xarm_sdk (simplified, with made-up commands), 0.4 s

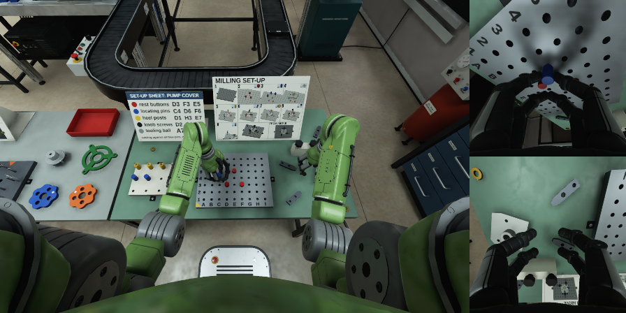R 438 -300 121, 0 0 -100, 0 100 0, 34, tips 18 -25 146, 18 25 147, -18 25 147, -18 -25 147. L 436 53 61, -17 -30 -94, 87 -49 0, 14, tips 18 15 146, 18 -15 146, -18 -4 146, -18 6 146. Base. Head 0 60. Camera 100 -1 809, 50 0 -87, 0 -100 0
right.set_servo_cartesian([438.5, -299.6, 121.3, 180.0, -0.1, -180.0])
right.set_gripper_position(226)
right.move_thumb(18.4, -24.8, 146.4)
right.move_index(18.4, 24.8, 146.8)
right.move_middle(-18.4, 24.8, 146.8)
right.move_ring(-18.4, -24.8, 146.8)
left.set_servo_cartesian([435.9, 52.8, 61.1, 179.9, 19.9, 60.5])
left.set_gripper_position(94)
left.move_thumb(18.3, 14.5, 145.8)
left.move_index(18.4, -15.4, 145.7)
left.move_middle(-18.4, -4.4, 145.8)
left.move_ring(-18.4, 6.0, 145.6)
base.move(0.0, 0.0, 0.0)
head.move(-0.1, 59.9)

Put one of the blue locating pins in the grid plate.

right.set_servo_cartesian([438.4, -299.3, 121.4, 180.0, -0.1, -180.0])
right.set_gripper_position(230)
right.move_thumb(18.4, -24.7, 146.5)
right.move_index(18.4, 25.2, 146.9)
right.move_middle(-18.4, 25.2, 146.9)
right.move_ring(-18.4, -25.2, 146.9)
left.set_servo_cartesian([436.0, 52.4, 55.2, 179.9, 19.8, 60.6])
left.set_gripper_position(0)
left.move_thumb(18.3, 1.9, 140.4)
left.move_index(18.4, 2.6, 137.7)
left.move_middle(-18.4, 13.9, 135.8)
left.move_ring(-18.4, -11.1, 136.1)
base.move(-0.1, 0.1, 0.0)
head.move(0.0, 59.9)
